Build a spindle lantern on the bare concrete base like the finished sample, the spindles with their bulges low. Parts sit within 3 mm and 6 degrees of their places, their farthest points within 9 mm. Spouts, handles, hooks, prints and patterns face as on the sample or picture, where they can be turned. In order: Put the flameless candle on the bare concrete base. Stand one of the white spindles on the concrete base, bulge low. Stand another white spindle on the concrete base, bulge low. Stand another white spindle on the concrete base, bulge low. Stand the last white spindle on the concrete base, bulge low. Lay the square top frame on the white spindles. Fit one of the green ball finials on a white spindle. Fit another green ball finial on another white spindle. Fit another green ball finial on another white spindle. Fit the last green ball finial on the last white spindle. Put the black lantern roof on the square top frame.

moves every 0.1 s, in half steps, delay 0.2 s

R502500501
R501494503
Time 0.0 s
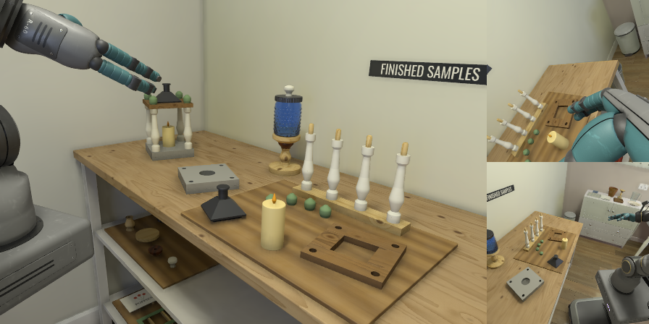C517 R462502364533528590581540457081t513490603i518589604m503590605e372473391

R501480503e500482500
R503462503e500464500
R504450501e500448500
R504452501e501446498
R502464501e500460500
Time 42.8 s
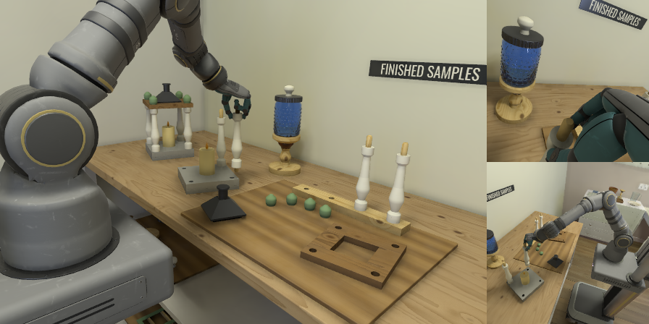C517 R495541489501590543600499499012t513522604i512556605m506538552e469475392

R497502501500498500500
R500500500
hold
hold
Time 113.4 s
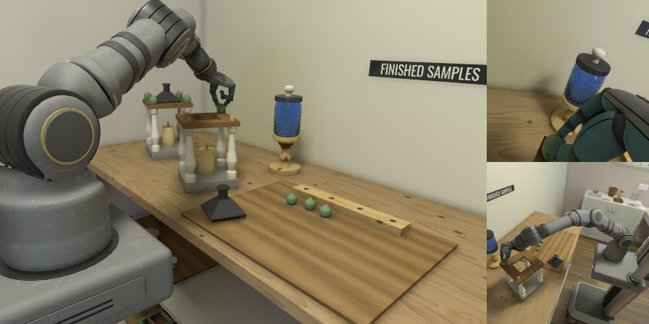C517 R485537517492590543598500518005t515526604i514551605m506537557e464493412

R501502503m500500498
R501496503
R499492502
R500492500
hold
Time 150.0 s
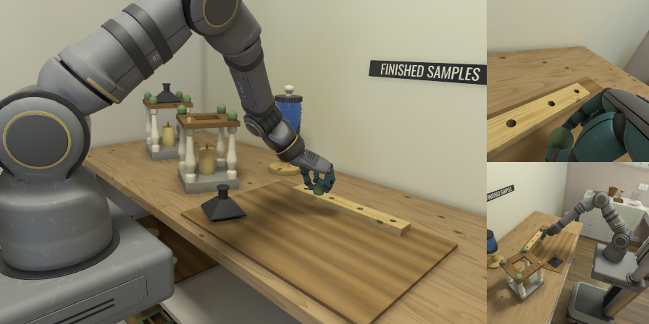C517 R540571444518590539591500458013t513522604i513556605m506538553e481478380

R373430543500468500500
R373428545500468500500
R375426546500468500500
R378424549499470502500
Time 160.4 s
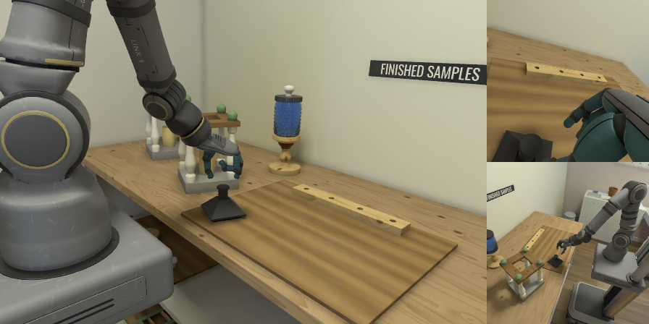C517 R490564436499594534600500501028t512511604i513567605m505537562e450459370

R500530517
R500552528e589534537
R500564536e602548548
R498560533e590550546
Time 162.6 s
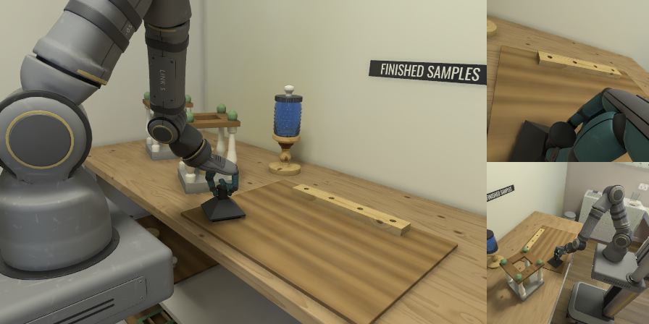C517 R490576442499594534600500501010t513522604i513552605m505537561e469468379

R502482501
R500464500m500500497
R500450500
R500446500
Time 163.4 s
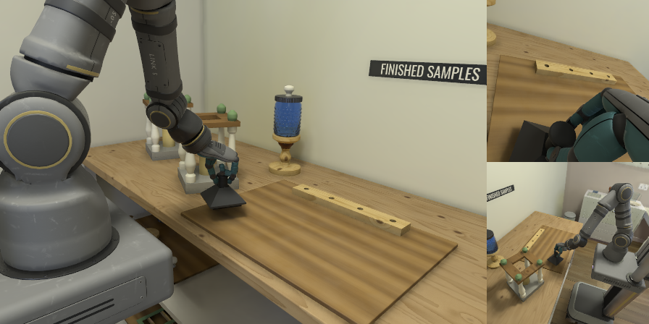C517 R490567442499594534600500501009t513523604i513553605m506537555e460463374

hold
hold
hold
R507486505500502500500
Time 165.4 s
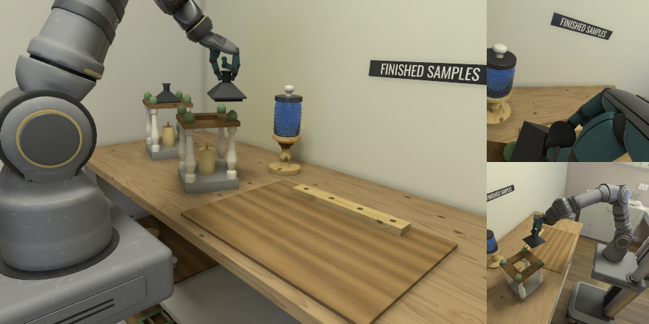C517 R487514481505593536599500488010t513523604i513553606m506538553e461468386

R449570592496490499500
R468574565498490499500
R483562541
R492540521
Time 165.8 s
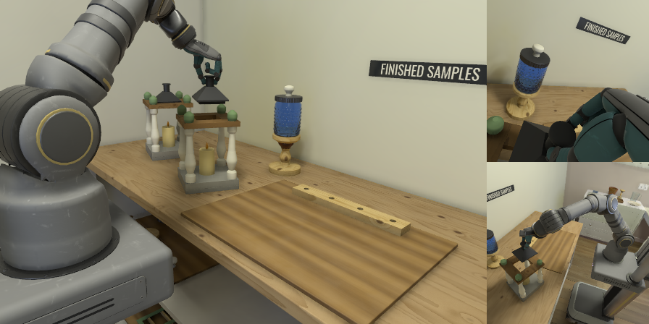C517 R477522496503594534600499493010t513523604i513553606m506538553e460478401

hold
hold
hold
hold
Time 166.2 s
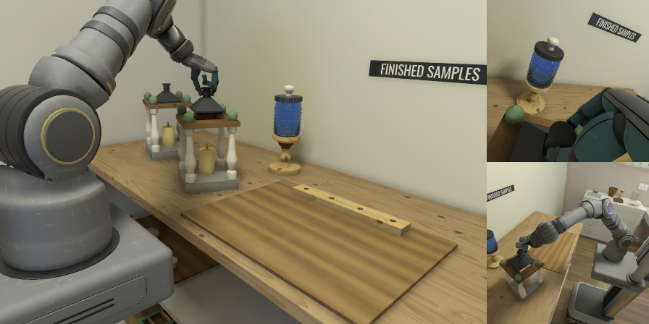C517 R476527499503594534600499495010t513523604i513553606m506538553e460480404

hold
R501504496
R501510496499500502500
R501516496
R503520497
R503522497
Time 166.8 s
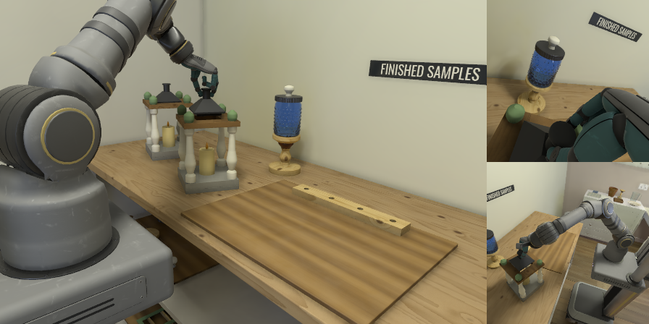C517 R476528499502594534600499495010t513523604i513553606m506538553e460480404

R503520497
R501514498
R501506498
hold
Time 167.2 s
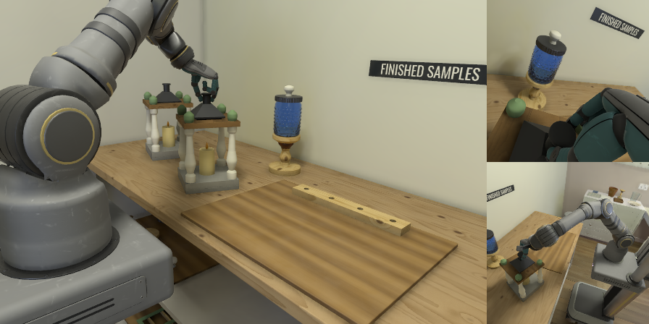C517 R476532499502594534600500495010t513523604i513553606m506538553e461481404

hold
Rt501508498i501492498
Rt500503499i500497499
Rt500499500i500501500
Rt500499500i500501500
Rt500498500i500502500
Rt500498500i500502500
Rt500494500i500507500m500500501
Rt500489500i500512500m500499505
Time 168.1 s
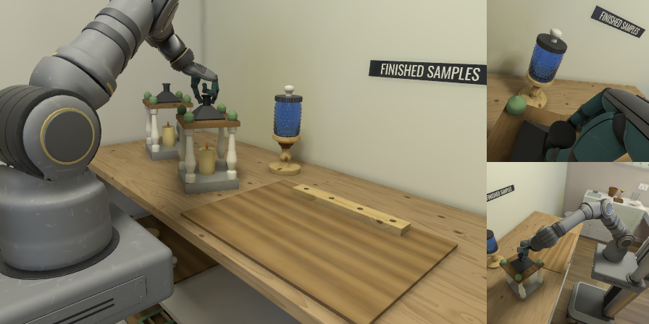C517 R476532499502594534600500495013t513521604i513555606m506538553e461481404

Rt500485500i500516499m500498506
Rt500482500i500517499m500499506
Rt500485500i500515500m500500505
Rt500491500
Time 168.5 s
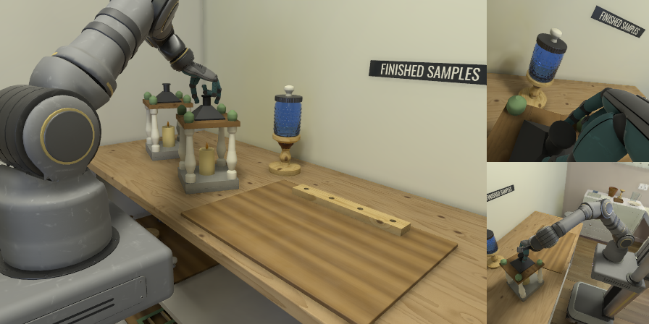C517 R476532499502594534600500495034t513507605i513571605m506536558e461481404

Rm500500503
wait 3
R503496499
R501490496
R501482492
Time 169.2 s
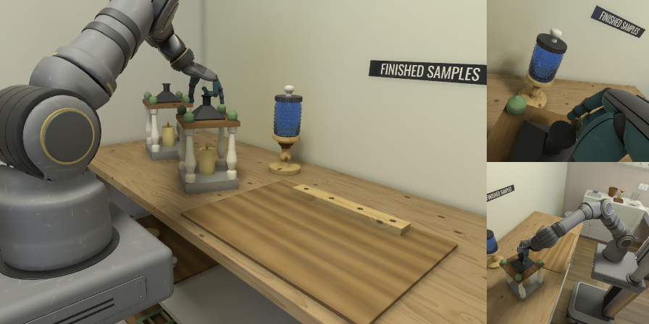C517 R476532499502594534600500495048t513498604i513581606m506536563e461481404

R501462481
R497444467
R491428448500498500500
R484420428
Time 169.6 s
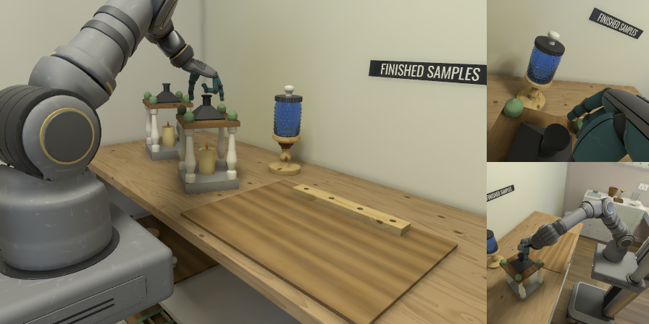C517 R476528497502594534600500495048t513498604i513581606m506536563e461478402

R472424407
R464434389500498500500
R455452379
R453468378498500499500
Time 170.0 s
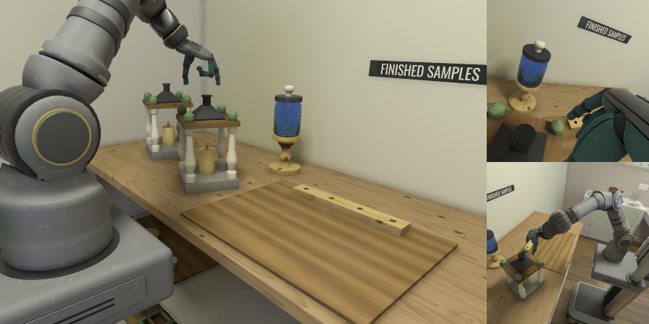C517 R472516484502594535600500496048t513498604i513581606m506536563e458468389

R461484398
R472494426497504501500
R484500456
R496502477497502501500
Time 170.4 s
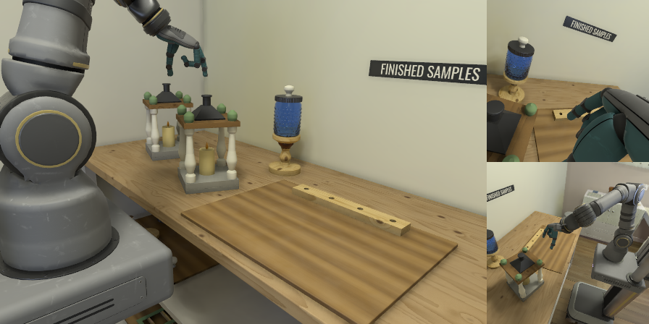C517 R466512468502594535600499496048t513498604i513581606m506536563e446459373

R499500491
hold
hold
hold
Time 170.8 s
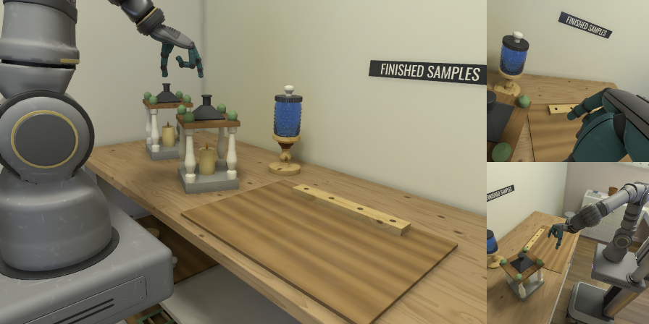C517 R465512465502594534600499495048t513498604i513581606m506536563e443459370

hold
hold
hold
hold
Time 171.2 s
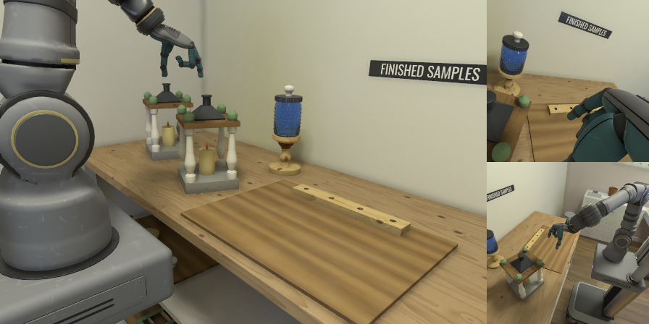C517 R465512465502594534600499495048t513498604i513581606m506536563e443459370

hold
hold
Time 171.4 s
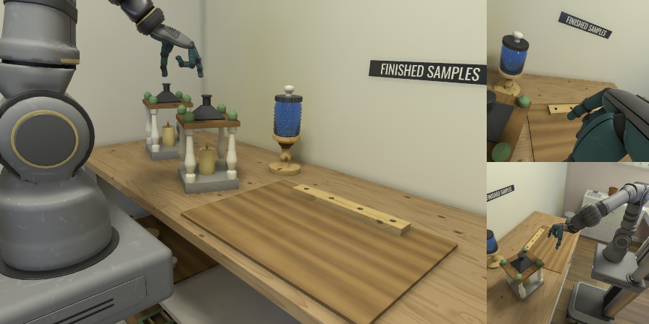C517 R465512465502594534600499495048t513498604i513581606m506536563e443459370

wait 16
R503500499
done
